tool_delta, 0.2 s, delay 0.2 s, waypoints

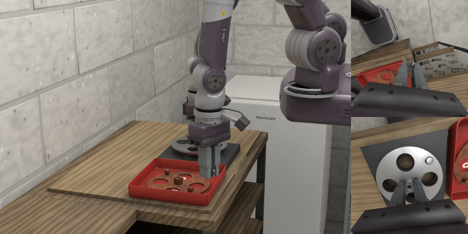R 66 527 1593, 1 100 0, -32 1 -95, 24. L 74 478 1208, 1 100 0, -72 0 -69, 16. Base. Camera 601, 0 27 96, 100 1 0

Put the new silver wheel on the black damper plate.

R500500502500500500476 L500500500499501501484 B500500500
